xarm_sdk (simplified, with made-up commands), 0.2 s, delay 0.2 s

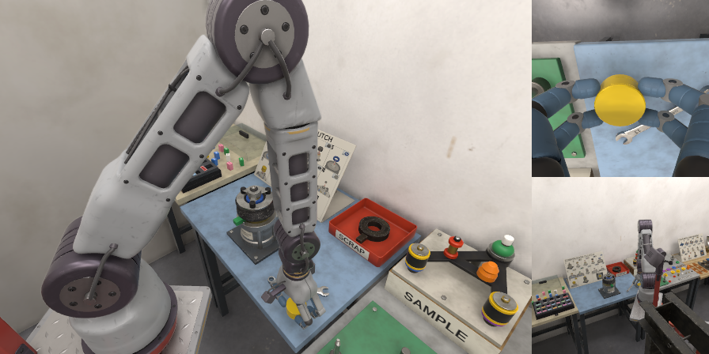R 386 -323 36, 0 0 -100, 76 66 0, 35, tips 18 -26 130, 18 25 131, -18 25 130, -18 -25 131. Base. Camera -16 -313 709, 82 9 -56, 7 -100 -6
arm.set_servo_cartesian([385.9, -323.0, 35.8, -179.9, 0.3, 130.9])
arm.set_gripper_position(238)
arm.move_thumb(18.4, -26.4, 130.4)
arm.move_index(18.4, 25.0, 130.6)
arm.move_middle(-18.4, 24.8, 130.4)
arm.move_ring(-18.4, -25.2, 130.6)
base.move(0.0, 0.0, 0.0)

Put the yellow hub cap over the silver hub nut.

arm.set_servo_cartesian([419.8, -307.3, 119.3, -179.9, 0.1, 130.9])
arm.set_gripper_position(138)
arm.move_thumb(18.4, -21.4, 128.4)
arm.move_index(18.4, 17.1, 127.3)
arm.move_middle(-18.4, 17.0, 127.5)
arm.move_ring(-18.4, -16.2, 126.6)
base.move(-0.1, -0.1, 0.0)
